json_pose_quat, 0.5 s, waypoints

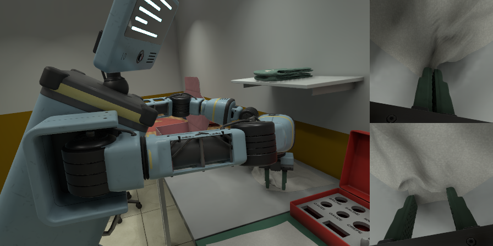R 625 -39 18, 0 2 -100, 79 -62 -1, 43. L 641 148 29, 1 1 -100, -91 -42 -1, 2. Base. Camera 134 -691 466, 25 94 -24, 95 -28 -10
{"right": {"position": [0.625, -0.039, 0.018], "rotation": [0.007, -0.899, -0.437, -0.002], "gripper": 0.043}, "left": {"position": [0.641, 0.148, 0.029], "rotation": [0.006, -0.844, 0.536, -0.003], "gripper": 0.002}, "base": [0.000, 0.000, 0.000]}

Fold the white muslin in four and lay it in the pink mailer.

{"right": {"position": [0.625, -0.039, 0.012], "rotation": [0.009, -0.898, -0.440, 0.001], "gripper": 0.038}, "left": {"position": [0.641, 0.148, 0.030], "gripper": 0.000}}
